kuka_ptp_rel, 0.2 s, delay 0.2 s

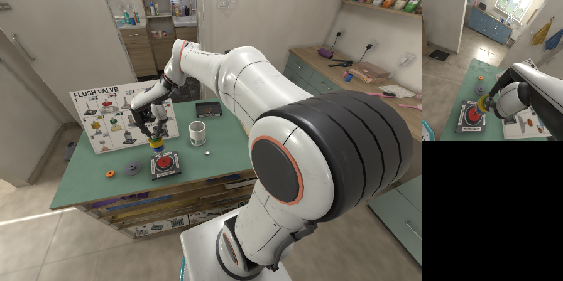R joints -2 -5 109 19 81 -97, 483 175 220, -10 10 -99, 42 91 5, 5, tips 22 48 176, 22 84 178, 9 64 89, -14 61 79, -31 59 72. Torso joints 462. Camera 14 128 647, 62 -25 -75, -37 -93 0

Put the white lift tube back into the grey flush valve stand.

PTP_REL {A1 0.00, A2 0.68, A3 2.08, A4 1.74, A5 -2.52, A6 -1.16}
GRIP(0.0)
